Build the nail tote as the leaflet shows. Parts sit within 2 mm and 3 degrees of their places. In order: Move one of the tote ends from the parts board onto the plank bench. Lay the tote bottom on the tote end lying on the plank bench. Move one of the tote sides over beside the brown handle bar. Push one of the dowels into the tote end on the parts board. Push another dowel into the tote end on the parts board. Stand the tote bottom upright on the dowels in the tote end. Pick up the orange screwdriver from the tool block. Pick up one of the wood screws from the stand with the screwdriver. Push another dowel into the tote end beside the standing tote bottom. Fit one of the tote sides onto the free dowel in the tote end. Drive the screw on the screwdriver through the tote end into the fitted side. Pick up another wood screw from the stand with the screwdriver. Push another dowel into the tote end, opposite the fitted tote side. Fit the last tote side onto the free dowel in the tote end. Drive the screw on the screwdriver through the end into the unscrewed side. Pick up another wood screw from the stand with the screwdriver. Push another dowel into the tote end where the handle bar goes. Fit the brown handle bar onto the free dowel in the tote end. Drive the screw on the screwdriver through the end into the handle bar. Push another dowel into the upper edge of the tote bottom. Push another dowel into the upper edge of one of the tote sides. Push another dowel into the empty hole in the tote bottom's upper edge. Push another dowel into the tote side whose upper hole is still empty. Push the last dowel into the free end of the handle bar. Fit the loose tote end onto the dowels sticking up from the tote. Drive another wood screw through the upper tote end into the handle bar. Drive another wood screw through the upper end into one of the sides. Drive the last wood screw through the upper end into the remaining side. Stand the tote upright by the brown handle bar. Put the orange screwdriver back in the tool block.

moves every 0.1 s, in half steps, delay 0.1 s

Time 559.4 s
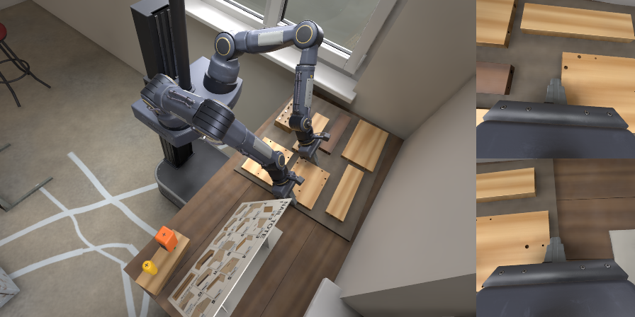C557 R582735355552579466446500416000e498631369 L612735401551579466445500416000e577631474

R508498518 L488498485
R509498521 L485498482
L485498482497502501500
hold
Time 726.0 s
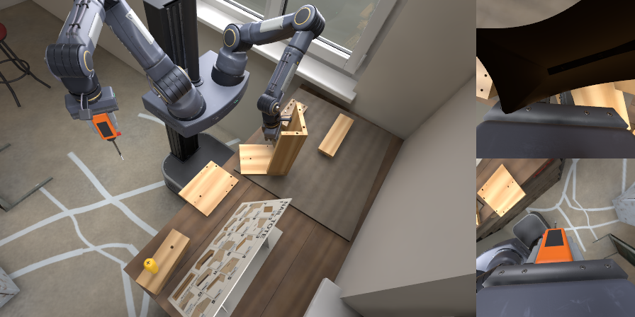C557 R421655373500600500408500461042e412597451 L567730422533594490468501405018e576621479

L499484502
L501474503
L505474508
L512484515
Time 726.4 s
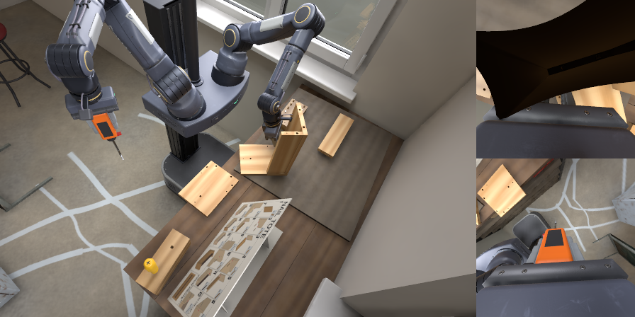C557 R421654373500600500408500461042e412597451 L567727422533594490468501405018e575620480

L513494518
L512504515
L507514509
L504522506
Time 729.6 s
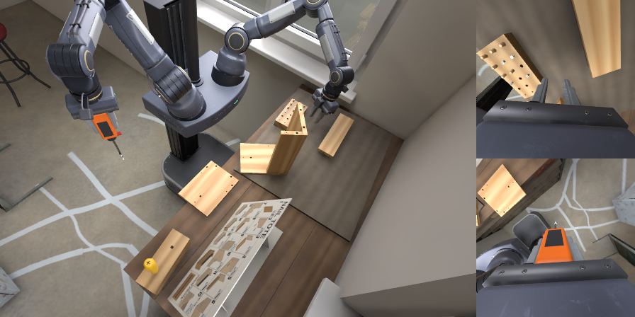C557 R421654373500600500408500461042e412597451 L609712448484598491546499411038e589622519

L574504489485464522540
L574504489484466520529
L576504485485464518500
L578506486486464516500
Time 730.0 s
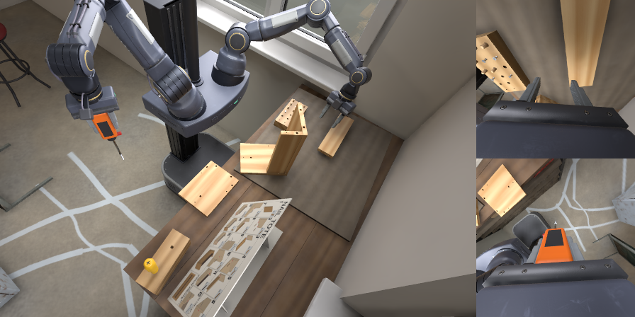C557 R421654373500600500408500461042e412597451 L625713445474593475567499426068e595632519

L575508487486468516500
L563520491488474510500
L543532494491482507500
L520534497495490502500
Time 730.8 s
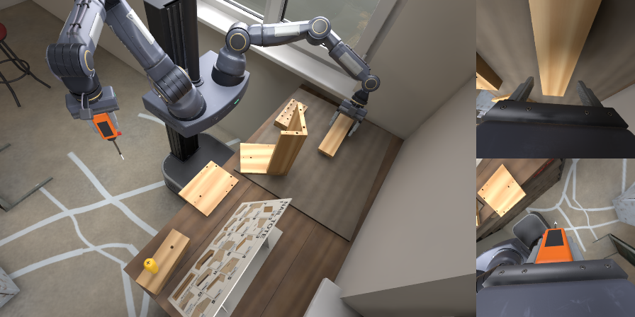C557 R421654373500600500408500461042e412597451 L640722442471587459583501444087e600650516

hold
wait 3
L497496501
hold
hold
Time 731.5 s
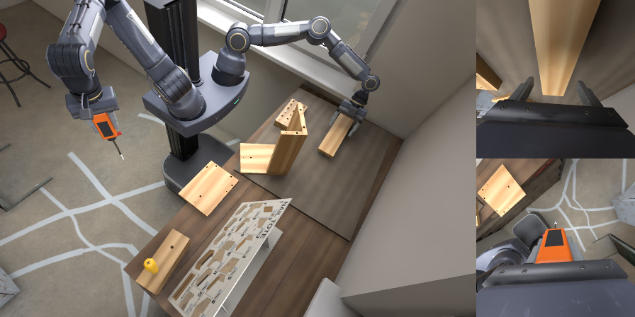C557 R421654373500600500408500461042e412597451 L640722442472587459583500444087e600649516

hold
L499510502
L499522502
L497532503
L497534503
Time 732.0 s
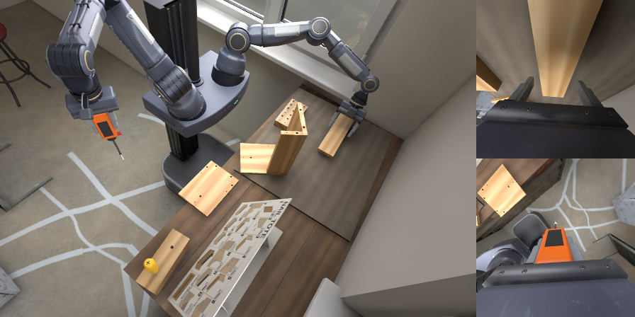C557 R421654373500600500408500461042e412597451 L640724442472587459583500444087e601650516

L497530501
L499524502
L499512502
hold
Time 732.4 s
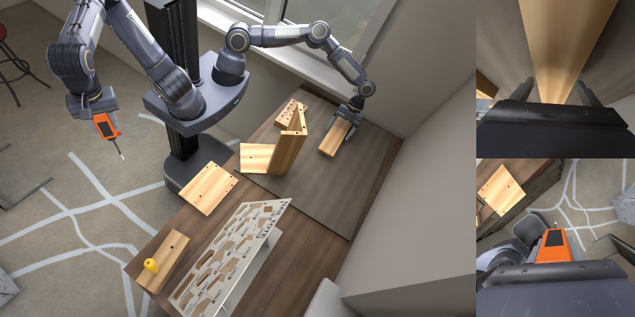C557 R421654373500600500408500461042e412597451 L640730442472587459583500444087e601654516

hold
L497498501500500500460
L497498501500500500460
L499498502500500500460
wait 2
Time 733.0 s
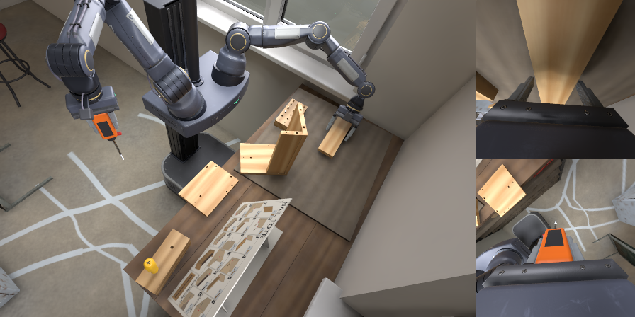C557 R421654373500600500408500461042e412597451 L640731442472587459583500444080e601654516

L497500501500500500460
L497500501500500500490
L497498501500500500490
L497498501500500500490
hold
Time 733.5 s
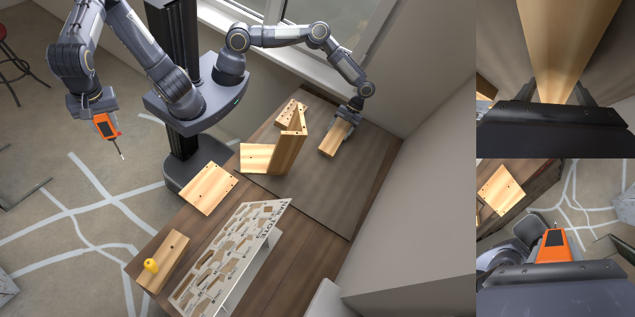C557 R421654373500600500408500461042e412597451 L640731442472587459583500444075e601654516

hold
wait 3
L500490500
L500478500
L498458499499500497500
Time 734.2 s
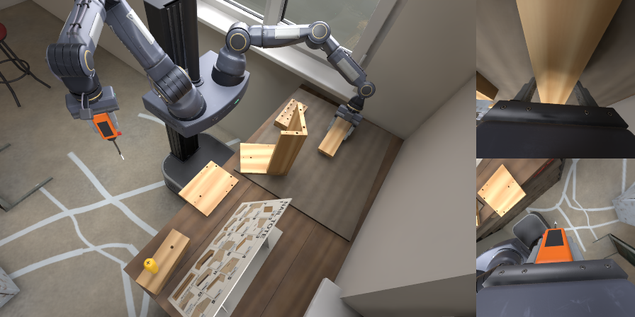C557 R421654373500600500408500461042e412597451 L640730442472587459583501444075e601654515

L493442495496504492500
L488438485493510478500e488448526
L480446473489518466500
L474456467485524454500
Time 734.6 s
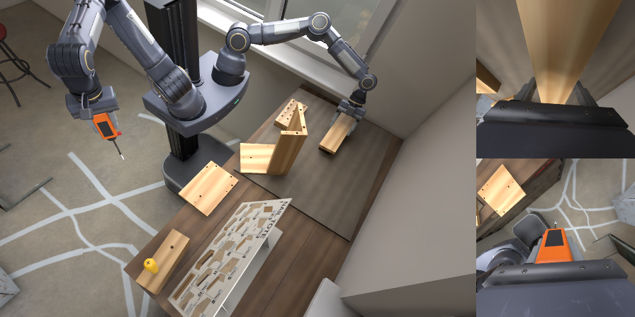C557 R421654373500600500408500461042e412597451 L639720440479588457580490440075e600646518

L472464462482528446500
L469468463480530444500
L469468463482530444500
L468468467482530444500
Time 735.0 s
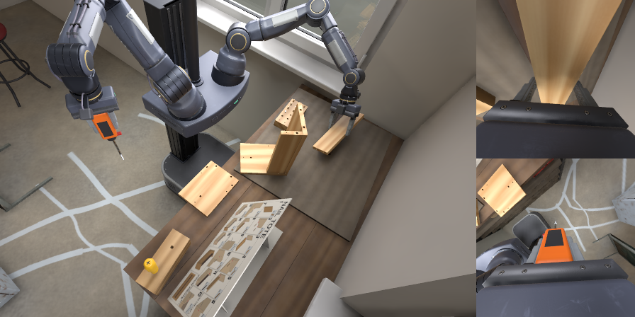C557 R421654373500600500408500461042e412597451 L633713432502586449556456430075e595634524

L468470471482532444500
L468472477480534444500
L468470482480534446500
L468468488479534447500
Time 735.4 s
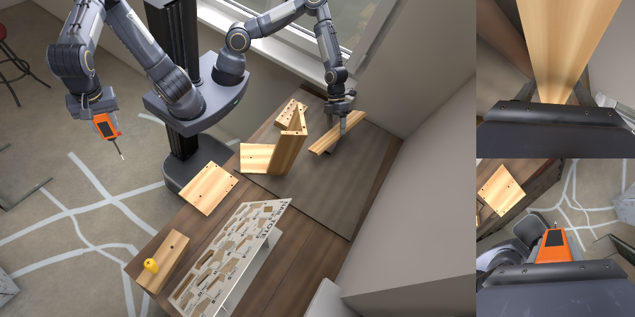C557 R421654373500600500408500461042e412597451 L627707426521573435516432428075e590624526

L470468493481534448500
L471468498483538447500e475466493
L471466504485538448500e479474499
L471464510487538448500
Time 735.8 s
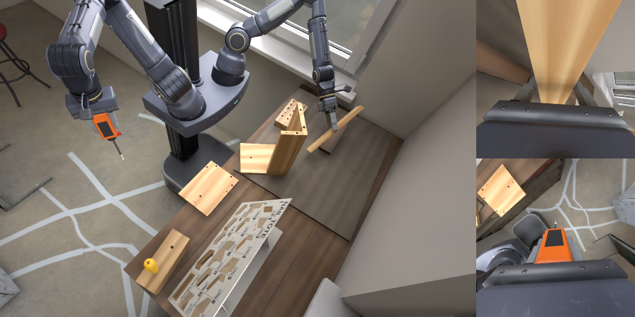C557 R421654373500600500408500461042e413597451 L621701425527555421471426439075e585617526

L472466517489538449500
L474468524493540449500
L474474529498540448500
L476480536502540448500
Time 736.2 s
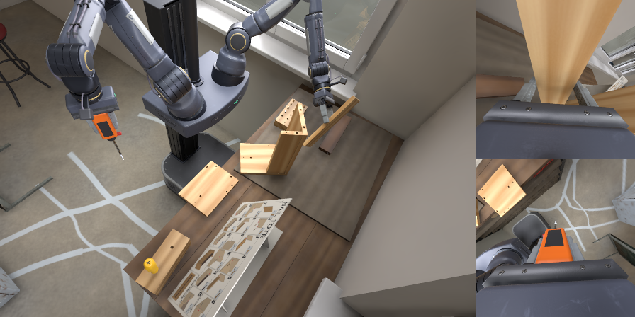C557 R421654373500600500408500461042e412597451 L616695428522542412436438454075e582614530

L475486540506540449500
L476494547512540449500
L477504549516538451500
L479514550519536456500
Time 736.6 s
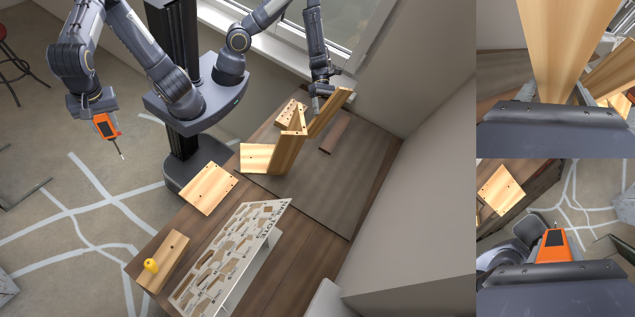C557 R421654373500600500408500461042e413597451 L610693437510541409406474478075e578611535

L481524546518534462500
L486534531513524475500
L492540516507512488500
L497538508
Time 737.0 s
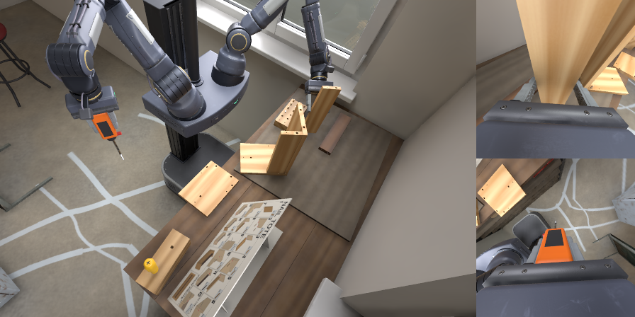C557 R421654373500600500408500461042e413597451 L607698445502550413400499497075e576608536

L499528504
L499516502500500500500
L500508500
L500504500
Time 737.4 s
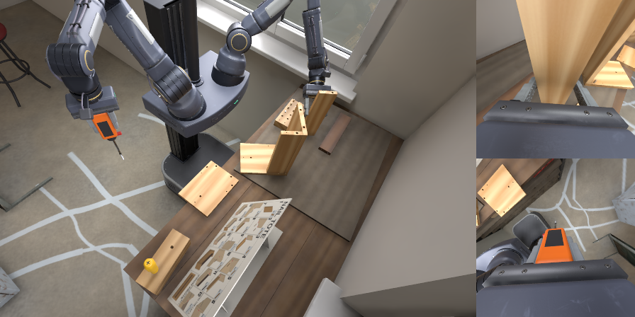C557 R421654373500600500408500461042e412597451 L607704445502550414400500498075e579612536

hold
hold
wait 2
L499498502
hold
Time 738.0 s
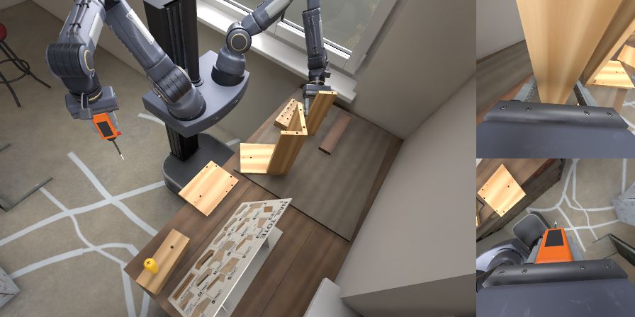C557 R421654373500600500408500461042e412597451 L607704445502550414400500498075e580612536

hold
hold
L500500500500500500525
hold
hold
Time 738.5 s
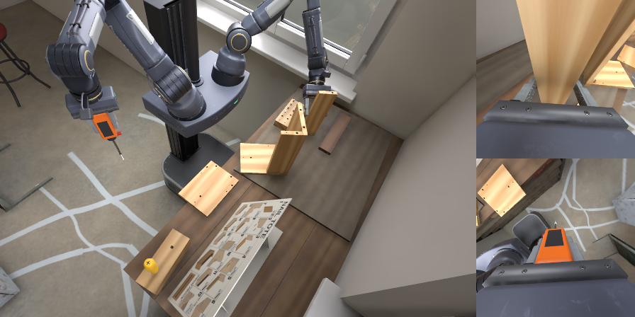C557 R421654373500600500408500461042e412597451 L607704445502550414400500498075e580612535

hold
hold
hold
hold
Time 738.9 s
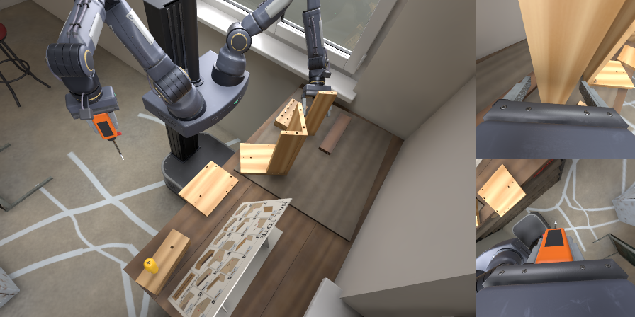C557 R421654373500600500408500461042e412597451 L607704445502550414400500498100e580612535

L497494509
L497490518
L498478535
L498468546
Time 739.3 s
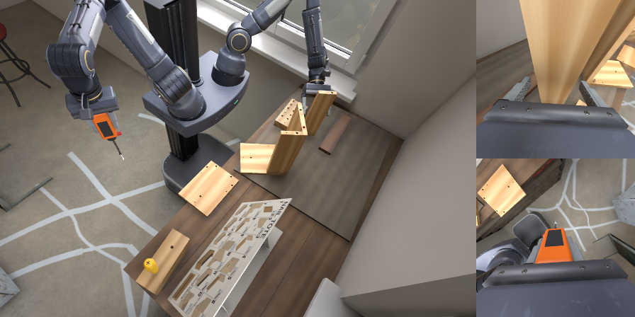C557 R421654373500600500408500461042e413597451 L607703447502550414400500498100e578611536

L496468550502498501500
L493476542505494504460
L488494526512488509460
L482512508519480513460
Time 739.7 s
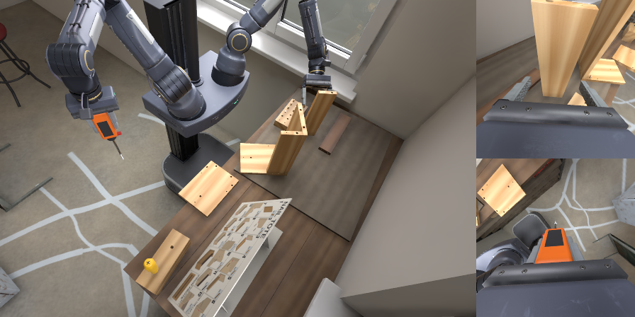C557 R421654373500600500408500461042e413597451 L606698456503552414400499496100e571605539

L478524496522474517500
L477528494524470515460
L477526494524468515460
L477524494522468515500
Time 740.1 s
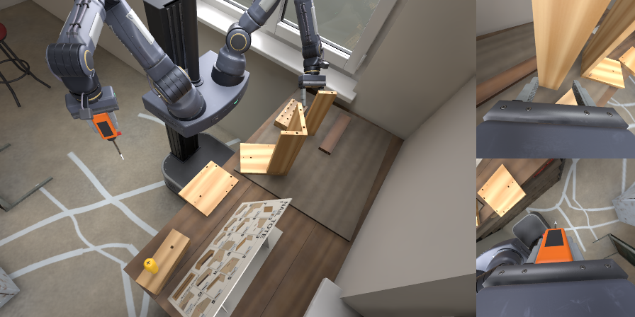C557 R421654373500600500408500461042e412597451 L602702456511564424403490478062e567601537

L481522495521468512500
L481520495522466510500
L480516497522466510500
L480514497522464510500e507502488
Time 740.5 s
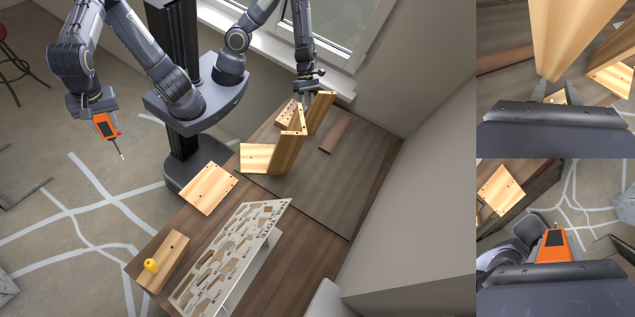C557 R421654373500600500408500461042e412597451 L598706455521576439412487454037e565599532

L480512497521464508500
L480508497519464505500
L479504494516462502500
L477500492515460501500
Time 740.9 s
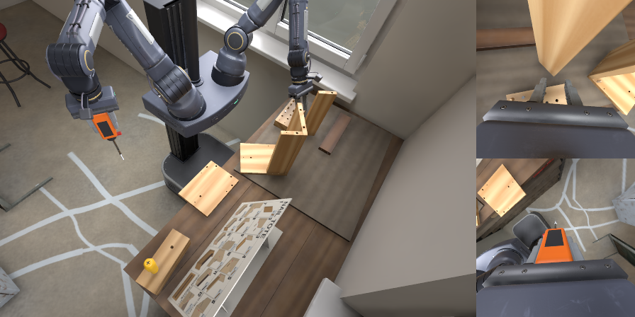C557 R421654373500600500408500461042e412597451 L594709454530586458428491431037e566599528

L478498490514460497500
L478494490511460493500
L481494489507462488500
L485492488503464482500
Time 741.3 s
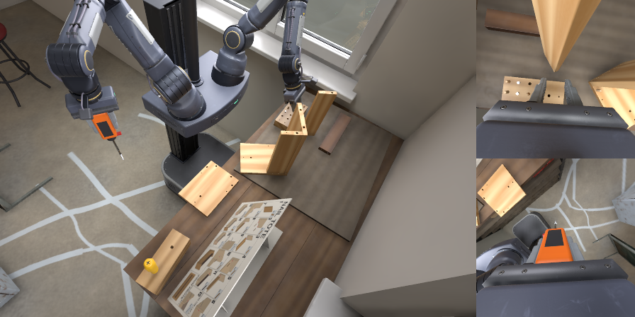C557 R421654373500600500408500461042e412597451 L589709452541588476450499413037e567599519

L492492488500466477500
L496492488497466473500
L500494489495468473500
L502496490494472470500
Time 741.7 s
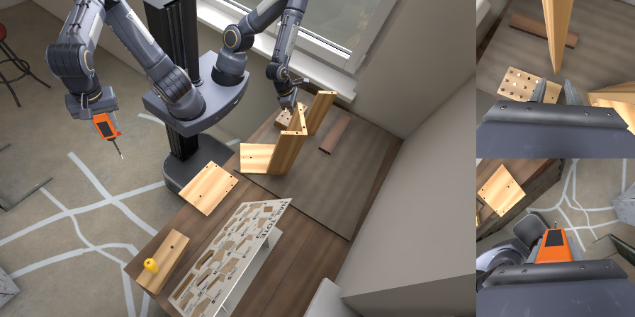C557 R421654373500600500408500461042e412597451 L587707449558581489474506404037e568601505

L504494489490474469500
L507494488490474469500
L515500493491478473500
L523508496493484478500
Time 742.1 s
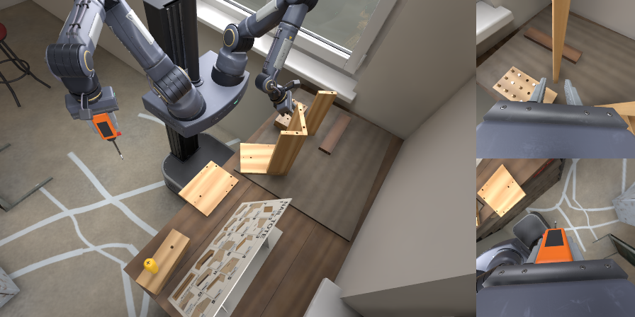C557 R421654373500600500408500461042e412597451 L588706446575566498494503400037e567605490

L526512499496492488500
L523514500498498495500
L516510504
hold
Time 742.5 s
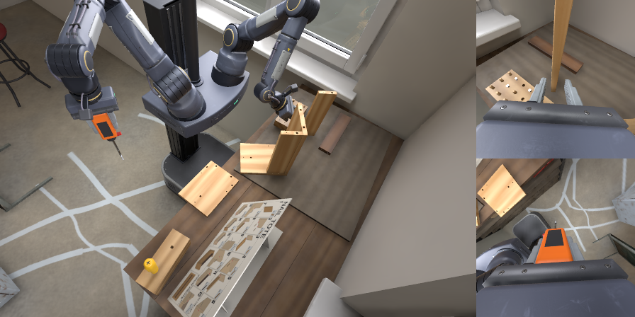C557 R421654373500600500408500461042e412597451 L593708445582558502502500400037e567610482

L500500504500500500500
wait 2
L499498502
L502500501
L510504502
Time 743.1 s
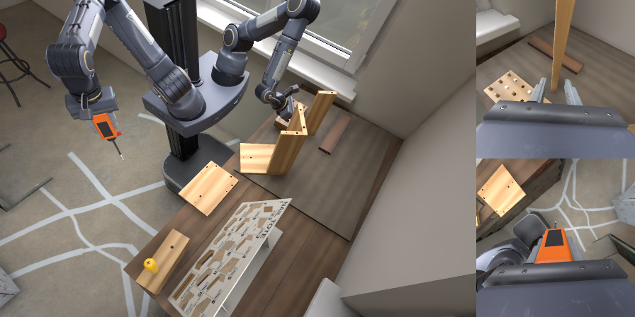C557 R421654373500600500408500461042e412597451 L594709445582557502502500400037e568611482

L521514506
L534522506
L541528505
L544528501
